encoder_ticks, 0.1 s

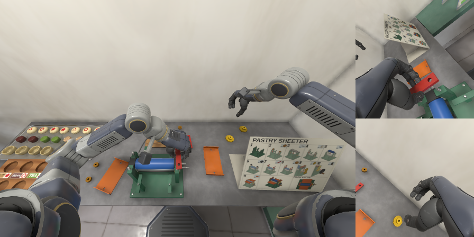R joints 68 92 -79 103 78 -67 28, 514 -273 1138, -1 1 -100, 98 18 -1, 41, tips 15 19 125, 24 74 126, 6 75 126, -10 40 66, -21 39 59. L joints 33 61 -73 119 78 -81 -13, 322 -8 1075, 0 0 -100, 0 100 0, 16, tips 17 -29 124, 24 -61 125, 7 -60 125, -10 -43 56, -22 -42 51. Torso joints 669. Base. Head 0 48. Camera 114 -5 1528, 67 0 -75, 0 -100 0
2819,3100,1148,3224,2940,1286,2368,41,15,19,125,24,74,126,6,75,126,-10,40,66,-21,39,59,2429,2741,1221,3399,2940,1122,1905,16,17,-29,124,24,-61,125,7,-60,125,-10,-43,56,-22,-42,51,669,0,0,2048,2049,2595

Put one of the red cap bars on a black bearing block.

2820,3101,1149,3228,2940,1286,2371,41,15,19,124,24,74,126,6,75,126,-10,40,65,-21,39,59,2431,2741,1222,3403,2941,1121,1906,2,19,-56,114,21,-48,120,6,-46,119,-11,-42,56,-21,-41,51,669,0,0,2048,2049,2595
